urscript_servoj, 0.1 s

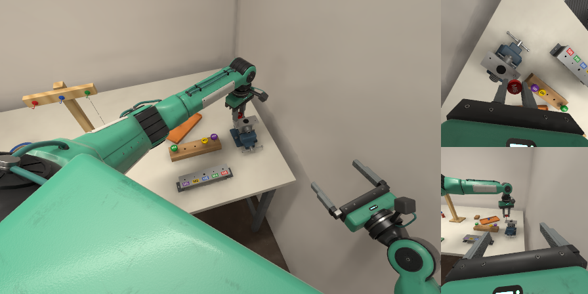R joints -4 21 -17 123 62 -39 128, 505 -70 341, 60 78 -16, 79 -57 23, 110. L joints 48 24 -42 58 45 -89 93, 716 303 167, 0 -1 -100, -97 24 0, 29. Torso joints 873. Camera 118 37 854, 50 29 -81, 50 -86 0
servoj([-0.0782, 0.3657, -0.2974, 2.1551, 1.0771, -0.6792, 2.2302]) # right
rq_move(0) # right
servoj([0.8385, 0.4192, -0.7317, 1.0072, 0.7799, -1.5559, 1.6283]) # left
rq_move(188) # left
set_torso([0.873])

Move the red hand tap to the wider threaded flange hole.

servoj([-0.0781, 0.3655, -0.2978, 2.1555, 1.0762, -0.6798, 2.2312]) # right
servoj([0.8630, 0.4365, -0.7980, 0.9990, 0.8328, -1.5337, 1.1678]) # left
rq_move(202) # left
